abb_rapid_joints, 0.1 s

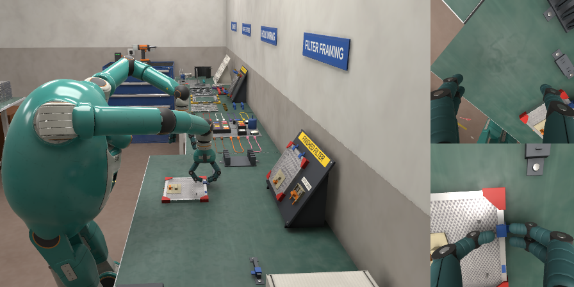R joints 101 -6 -96 40 -78 71 -115, 464 172 19, 1 0 -100, 100 0 1, 21, tips 0 -20 130, 12 18 131, -12 18 131. L joints 80 99 -85 115 -84 69 -12, 370 417 111, -1 0 -100, 71 -71 -1, 126, tips 0 75 145, 12 -74 146, -12 -74 147. Torso joints 474. Base. Camera 410 -1377 676, 6 95 -30, 100 -6 0
T_ROB_R: MoveAbsJ [101.2,-5.8,-96.1,40.4,-77.9,70.7,-114.8], vmax, fine, tool0;
T_ROB_R: g_MoveTo 21.0;
T_ROB_R: Set_thumb [0.0,-19.9,129.9];
T_ROB_R: Set_index [11.5,18.2,130.6];
T_ROB_R: Set_middle [-11.5,18.2,130.8];
T_ROB_L: MoveAbsJ [80.2,99.4,-84.8,115.3,-84.2,68.9,-12.2], vmax, fine, tool0;
T_ROB_L: g_MoveTo 126.1;
T_ROB_L: Set_thumb [0.0,75.1,145.3];
T_ROB_L: Set_index [11.5,-74.1,146.5];
T_ROB_L: Set_middle [-11.5,-73.8,146.7];
Set_torso [474.2];
Set_base [0.0,0.0,0.0];

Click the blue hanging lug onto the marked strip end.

T_ROB_R: MoveAbsJ [101.6,-5.5,-95.8,41.0,-77.8,71.0,-114.6], vmax, fine, tool0;
T_ROB_R: g_MoveTo 19.2;
T_ROB_R: Set_thumb [0.0,-16.5,129.9];
T_ROB_R: Set_index [11.5,15.7,130.5];
T_ROB_R: Set_middle [-11.5,15.8,130.7];
T_ROB_L: Set_thumb [0.0,74.7,145.1];
T_ROB_L: Set_index [11.5,-73.6,146.5];
T_ROB_L: Set_middle [-11.5,-74.2,146.6];
Set_base [-0.1,0.1,0.0];
